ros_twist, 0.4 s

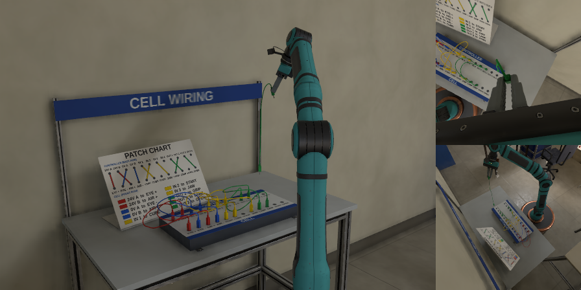R 587 -337 506, 45 15 -88, 63 -76 18, 11. Camera -681 878 694, 79 -57 -24, -59 -81 -2

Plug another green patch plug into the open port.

twist: {linear: {x: 0.016, y: -0.239, z: -0.097}, angular: {x: 0.46, y: -0.21, z: -0.58}}
gripper: {position: 0.000}
